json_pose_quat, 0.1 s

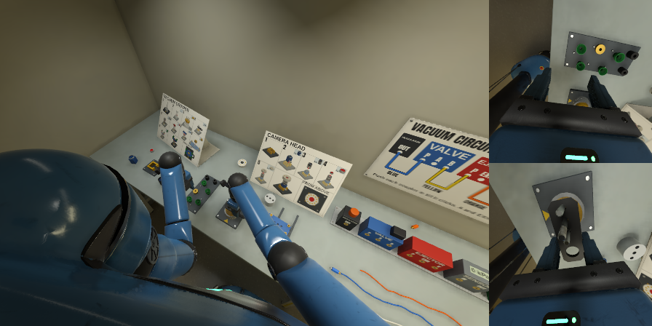R 439 228 90, 0 1 -100, 100 -10 0, 44. L 379 466 152, 0 0 -100, 100 -9 0, 71. Base. Camera 100 34 901, 57 28 -77, 44 -90 0
{"right": {"position": [0.439, 0.228, 0.090], "rotation": [0.003, -0.741, -0.671, -0.001], "gripper": 0.044}, "left": {"position": [0.379, 0.466, 0.152], "rotation": [0.000, -0.739, -0.673, 0.000], "gripper": 0.071}, "base": [0.000, 0.000, 0.000]}

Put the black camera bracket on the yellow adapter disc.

{"right": {"position": [0.439, 0.227, 0.072], "rotation": [0.003, -0.741, -0.671, -0.003], "gripper": 0.034}, "left": {"position": [0.378, 0.466, 0.152]}}
